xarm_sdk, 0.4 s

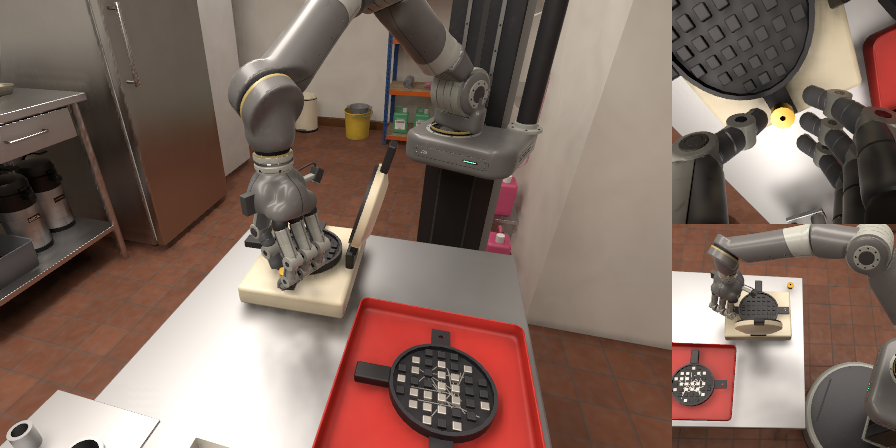R 714 -26 94, 1 5 -100, 11 99 5, 34, tips 0 -30 176, 30 27 178, 0 27 178, -30 27 178. Base. Camera 1097 368 497, -69 -51 -51, -60 80 0
arm.set_servo_cartesian([714.1, -26.0, 94.2, 177.0, 0.2, 173.9])
arm.set_gripper_position(189)
arm.move_thumb(0.0, -29.8, 176.4)
arm.move_index(30.3, 27.3, 178.1)
arm.move_middle(0.0, 27.3, 178.2)
arm.move_ring(-30.3, 26.9, 178.1)
base.move(0.0, 0.0, 0.0)

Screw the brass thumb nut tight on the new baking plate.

arm.set_servo_cartesian([713.7, -25.9, 92.5, 176.9, 0.1, 221.5])
arm.set_gripper_position(190)
arm.move_thumb(0.0, -30.0, 176.3)
arm.move_index(30.3, 27.1, 178.4)
arm.move_middle(0.0, 27.2, 178.2)
arm.move_ring(-30.3, 26.5, 178.0)
